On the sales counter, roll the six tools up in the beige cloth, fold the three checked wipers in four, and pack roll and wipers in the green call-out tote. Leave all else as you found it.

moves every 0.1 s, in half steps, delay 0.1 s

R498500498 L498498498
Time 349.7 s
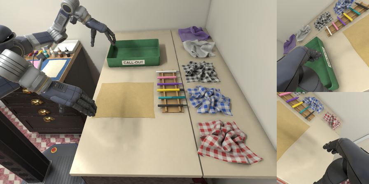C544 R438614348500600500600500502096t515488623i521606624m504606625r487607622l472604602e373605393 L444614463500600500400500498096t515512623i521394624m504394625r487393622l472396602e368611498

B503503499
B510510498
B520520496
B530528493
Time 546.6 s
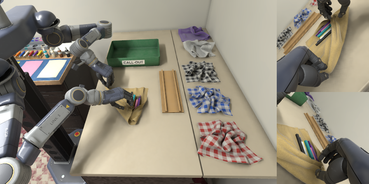C544 R475648382542591503574463556023t515528624i521566625m504565625r487566622l472567610e399622295 L447653422500600500405500530000t515459625i522448626m504450626r488453622l473452609e440612506

R498500500
R498504500
R496508500
R496510502
R494512502500498500500
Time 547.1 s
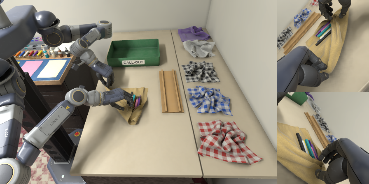C544 R475650381542591503574463556023t515528624i521566625m504565625r487566622l472567610e398623295 L447653422500600500405500530000t515459625i522448626m504450626r488453622l473452609e440612506

R494514500
R496514498
R496512498
R498508500
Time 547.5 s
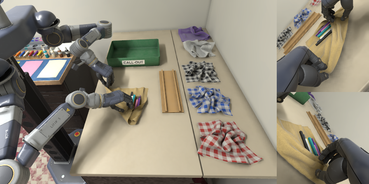C544 R474653381542591504574464557023t515528624i521566625m504565625r487566622l472567610e396625295 L447653422500600500405500530000t515459625i522448626m504450626r488453622l473452609e440612506

R498504502
R498502502
hold
hold
Rt500505500i500497500m500496500r500496500l500495500
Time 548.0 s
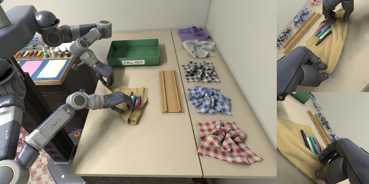C544 R474654381542591504574463557022t515528624i521566625m504565625r487566622l472567610e396626295 L447653422500600500405500530000t515459625i522448626m504450626r488453622l473452609e440612506

Rt500506500i500496500m500495500r500495500l500494500
Ri500496500r500495500l500494500
Rt500505500i500496500m500495500r500495500l500493499
Rt500504500i500496500m500495500r500495500l500494500
Rt500504500i500496500m500495500r500495500l500494500
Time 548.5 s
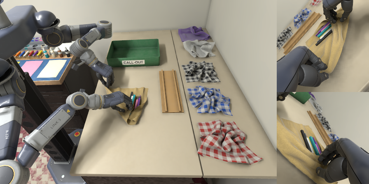C544 R474654381542591504574464557012t515534624i521561625m504560625r487560622l472560610e396626295 L447653422500600500405500530000t515459625i522448626m504450626r488453622l473452609e440612506

Rt500504500i500495500m500495500r500495500l501495500
Rt500504500i500495500m500495500r500495500l501494500
Rt500505500i500495500m500495500r500495500l500494500
Rt500505500i500495500m500495500r500495500
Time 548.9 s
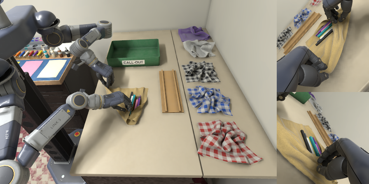C544 R474654381542591504574464557001t515539624i521556625m504554625r487554622l473553609e396626295 L447653422500600500405500530000t515459625i522448626m504450626r488453622l473452609e440612506

Rt500505500i500495500m500494500r500495500
Rt500505500i500494499
Ri500496499m500499499
Rt501517493i499490496m501495497
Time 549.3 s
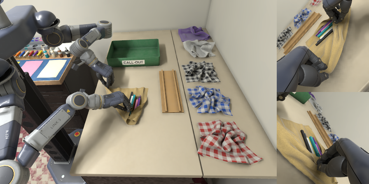C544 R474654381542591504574463557000t515542626i522551626m504548626r487548622l472549610e396626295 L447653422500600500405500530000t515459625i522448626m504450626r488453622l473452609e440612506

Rt504533485i497482492m501491495
Rt506542477i496476488m501487494
hold
Rt506536479
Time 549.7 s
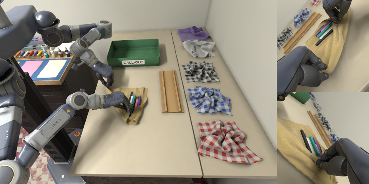C544 R474654381542591504574463557000t514549624i523551626m504547625r487547622l472549610e396626295 L447653422500600500405500530000t515459625i522448626m504450626r488453622l473452609e440612506

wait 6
R496498500
R496496500
R496492498
R494490498
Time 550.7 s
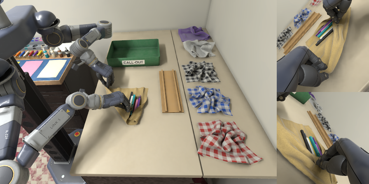C544 R474654381542591504574464557000t514550623i523550626m505547626r487547622l472549610e396626295 L447653422500600500405500530000t515459625i522448626m504450626r488453622l473452609e440612506

R492488498
R490486496
R492486496
R494488498
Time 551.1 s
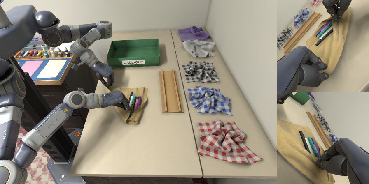C544 R472652380542591504574463557000t514550623i523550626m505547626r487547622l472549610e395624294 L447653422500600500405500530000t515459625i522448626m504450626r488453622l473452609e440612506

R494492500
R496494500
Rt501494501i498500500m499503500r500503500l500504500
Rt500493500i499501500m499504500
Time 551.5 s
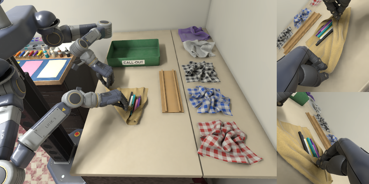C544 R472650380542591504574463557000t514550623i523550626m505547626r487547622l472549610e394622294 L447653422500600500405500530000t515459625i522448626m504450626r488453622l473452609e440612506

Rt499493500m498504500r500503500
Ri500499500
Rt499498499i501499500
Rt500501499
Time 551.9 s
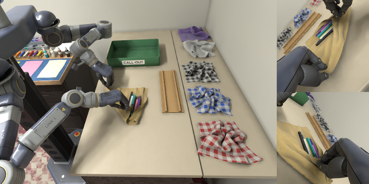C544 R472650380542591504574464557000t513543623i522550626m503550625r487551622l472553610e395622294 L447653422500600500405500530000t515459625i522448626m504450626r488453622l473452609e440612506

Rt501503499m500499500
Rt501503499i500499500
R498500500500500504500
R500502500502500508500
R502504500501502516500t501503499e526466497
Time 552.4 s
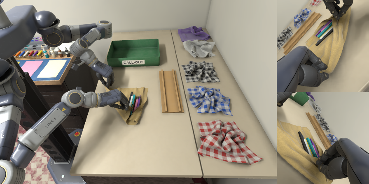C544 R472650380540592504575465557000t513544623i523551626m503551626r487551622l472553610e395621293 L447653422500600500405500530000t515459625i522448626m504450626r488453622l473452609e440612506

R502504500499502524500i499499499m501499499
R502506502499502530500m501498499
R504508502501504532500
R504506502501504530500
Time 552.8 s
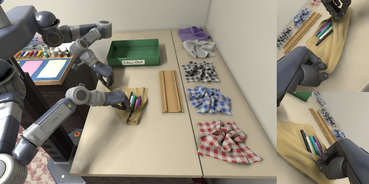C544 R472651380525597503580478556000t513544623i522551625m503551626r487551622l472553610e402613293 L447653422500600500405500530000t515459625i522448626m504450626r488453622l473452609e440612506

R502506500499502526500i500498500
R500506500499502518500
R500508502498500512500
R500508502498500506500t502515496i498490496m501492498r500496500l501496500
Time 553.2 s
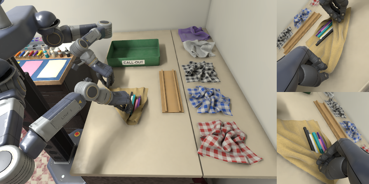C544 R472653380505600503584494554000t513544623i523551626m503551626r487551622l472553610e408608295 L447653422500600500405500530000t515459625i522448626m504450626r488453622l473452609e440612506

R498508500498500504500t504529489i497483493m501488496
R498508500498500504500t506540480i496477488m502486493
R496506500t508538480
R494504500498500502500t509537480i499477488
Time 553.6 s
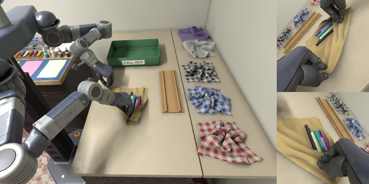C544 R472655380501600501584499554000t511549623i520548625m502550627r487547622l473549610e410607296 L447653422500600500405500530000t515459625i522448626m504450626r488453622l473452609e440612506

R492502498i498479489e500494500
R490500498e494496496
R488500496e492498496
R488500496
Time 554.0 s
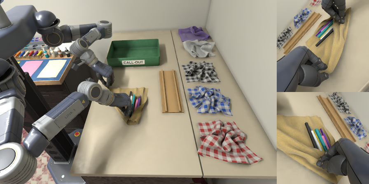C544 R470656379500600500584500554000t512551623i521548625m503551627r487547622l473549610e409607296 L447653422500600500405500530000t515459625i522448626m504450626r488453622l473452609e440612506

R488500496
R488500496
R488500496
R488500496
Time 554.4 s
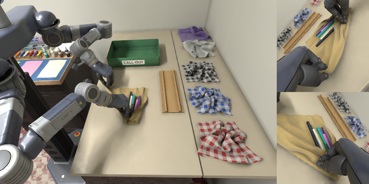C544 R469656378500600500584500554000t512551623i521548625m503551627r487547622l473549610e408607295 L447653422500600500405500530000t515459625i522448626m504450626r488453622l473452609e440612506

R488500496
R488500496
R486500495
R486500495
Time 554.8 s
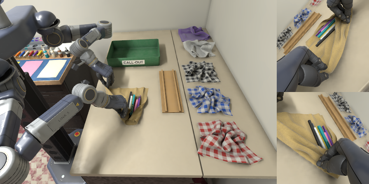C544 R466657377500600500584500554000t512551623i521548625m503551627r487547622l473549610e405607294 L447653422500600500405500530000t515459625i522448626m504450626r488453622l473452609e440612506

R486500495
R488498496
R488498494
R488500494
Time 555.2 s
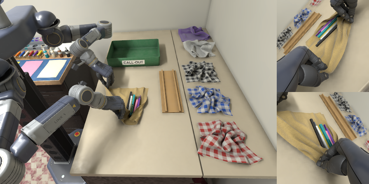C544 R464657375500600500584500554000t512551623i521548625m503551627r487547622l473549610e403607293 L447653422500600500405500530000t515459625i522448626m504450626r488453622l473452609e440612506

R486500495
R490500498
R492500498
hold
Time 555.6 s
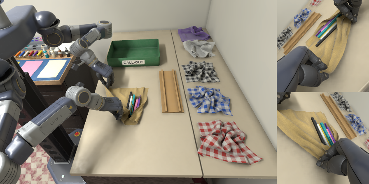C544 R462657374500600500584500554000t512551623i521548625m503551627r487547622l473549610e400608292 L447653422500600500405500530000t515459625i522448626m504450626r488453622l473452609e440612506

hold
Rt503492501i500502500m501499498r500504500l500504500
Rt502492501i501503501m501500499
hold
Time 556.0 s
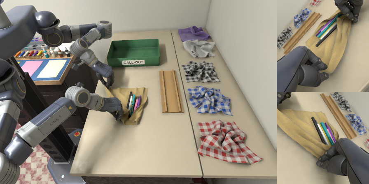C544 R461657374500600500584500554000t512548623i522550625m503552627r487549622l473551609e399608291 L447653422500600500405500530000t515459625i522448626m504450626r488453622l473452609e440612506

Rt501497500i501500500m500498499
Rt501498500
Rm500499499
Rt501498500m500499499
Rt501499499
hold
R498496500i501501501r500501500
R498492502t500494501i501505501m499503500r500504500l499504500
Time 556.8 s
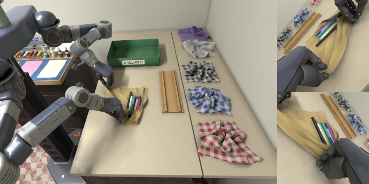C544 R461657374500600500584500554000t512546621i523549625m503552626r487551622l473553610e399608291 L447653422500600500405500530000t515459625i522448626m504450626r488453622l473452609e440612506

R498488502t500488502i502511502m500509501r500508500l499508500
R498484504t500486502i501509501m500510501r500508500l500507500
R502482506498500504500i501508500m501507500r500507500l500506500
R508484508496500506500t501496501i500507500l500504500e532474511
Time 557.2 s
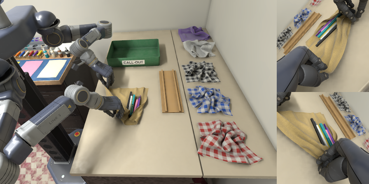C544 R461655374500600500584500554005t512537623i524554627m502559627r487557622l472559610e400606291 L447653422500600500405500530000t515459625i522448626m504450626r488453622l473452609e440612506

R516488511494500508500i499506499
R517492515494500512500t501500500i499503499
R517494517494500512500i498501499m501500499
R514498513494500508500t501500500m501499499
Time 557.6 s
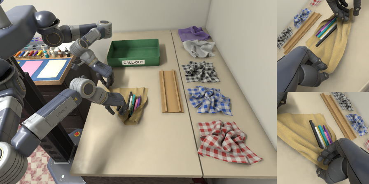C544 R465652377492600496584509554014t513532624i523561626m503561626r487561622l472563610e411600296 L447653422500600500405500530000t515459625i522448626m504450626r488453622l473452609e440612506

R510504508494500506500i499500500
R502510504t501501501
R498512502i499499500
R498512500
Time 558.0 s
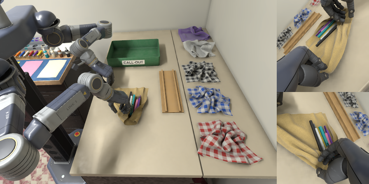C544 R466653378488599492583514553013t514532624i522561626m504561625r487561622l472563610e414600298 L447653422500600500405500530000t515459625i522448626m504450626r488453622l473452609e440612506

R498510500
R498508500
R498506500
hold
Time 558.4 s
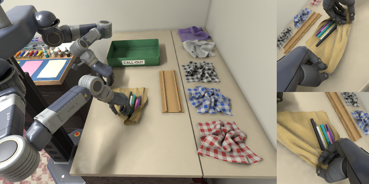C544 R466656378488599492583514553012t514533624i521560626m504560625r487561622l472563610e414601298 L447653422500600500405500530000t515459625i522448626m504450626r488453622l473452609e440612506

R496502498
R492500498
R490500498
R490500498
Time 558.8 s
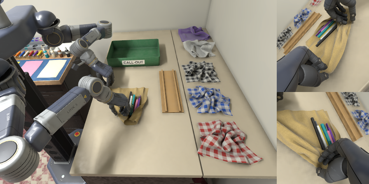C544 R466656377488599492583514553012t514533624i521560626m504560625r487561622l472563610e413602297 L447653422500600500405500530000t515459625i522448626m504450626r488453622l473452609e440612506

R490500498
R490500498
R490500498
R490500496
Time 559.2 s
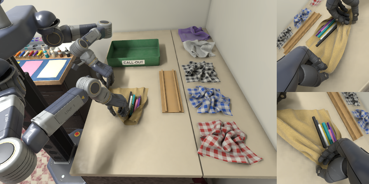C544 R464656377488599492583514553012t514533624i521560626m504560625r487561622l472563610e411602296 L447653422500600500405500530000t515459625i522448626m504450626r488453622l473452609e440612506

R490500496
R490500498e496494498
R490500498
R490500496
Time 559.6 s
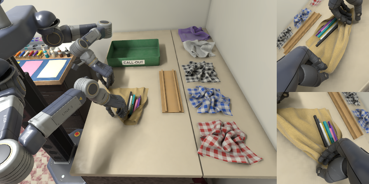C544 R462657376488599492583514553012t514533624i521560626m504560625r487561622l472563610e410601295 L447653422500600500405500530000t515459625i522448626m504450626r488453622l473452609e440612506

R488500496i501500500
R488500496
R488500496
R490500496
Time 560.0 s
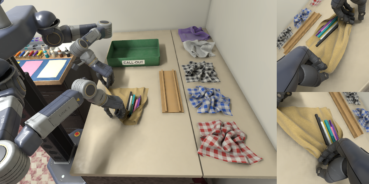C544 R460657375488599492583514553012t514533624i521560626m504560625r487561622l472563610e408602294 L447653422500600500405500530000t515459625i522448626m504450626r488453622l473452609e440612506

R490500498
R492500500i499500500
R494500500
hold
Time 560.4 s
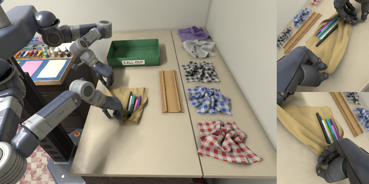C544 R459657374488599492583514553012t514533624i521560626m504560625r487561622l472563610e407602294 L447653422500600500405500530000t515459625i522448626m504450626r488453622l473452609e440612506

hold
R498494500t501498500i500502500m500502500r500502500l501502500
R500490502
R500484502
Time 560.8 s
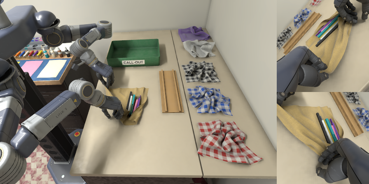C544 R459656374488599492583514553014t515532624i521561626m504561625r487563622l473564610e406601294 L447653422500600500405500530000t515459625i522448626m504450626r488453622l473452609e440612506

R502480504502500498500t500499500
R506482508504502494500
R510486510504504490500
R512490512509506486500
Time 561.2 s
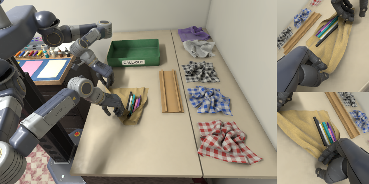C544 R460653375491599494584511553016t515531624i521562626m504562625r487563622l473565610e406601294 L447653422500600500405500530000t515459625i522448626m504450626r488453622l473452609e440612506

R514494513511506484500
R514498513509506484500e494516498
R512500510507506486500e496512498
R508504508506504490500
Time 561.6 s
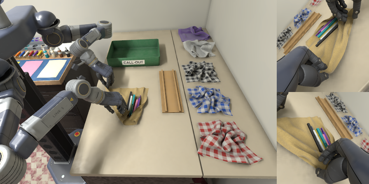C544 R464652378502600501587498549016t515531624i521562626m504562625r487563622l473565610e405604293 L447653422500600500405500530000t515459625i522448626m504450626r488453622l473452609e440612506

R504506506504502494500
R502506504
R502508504
R502508504
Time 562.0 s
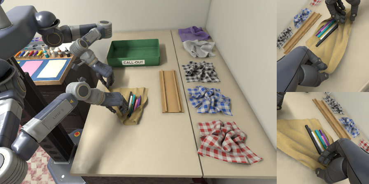C544 R465654379506600504588493548016t515531624i521562626m504562625r487563622l473565610e405607294 L447653422500600500405500530000t515459625i522448626m504450626r488453622l473452609e440612506

R502508502
R502506502
R500506502
R498506502
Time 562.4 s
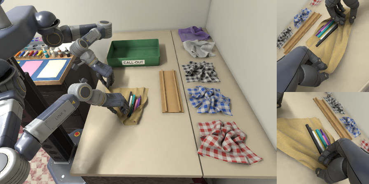C544 R466655380506600504588493548016t515531624i521562626m504562625r487563622l473565610e405608294 L447653422500600500405500530000t515459625i522448626m504450626r488453622l473452609e440612506

R498506500
R498506500
hold
hold
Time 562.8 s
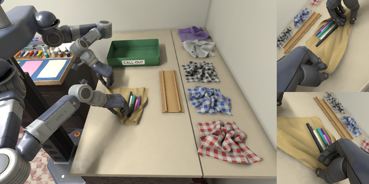C544 R466657380506600504588493548016t515531624i521562626m504562625r487563622l473565610e405609294 L447653422500600500405500530000t515459625i522448626m504450626r488453622l473452609e440612506

hold
hold
R498502502m500501501
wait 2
R500502500m500501500
hold
R498502500
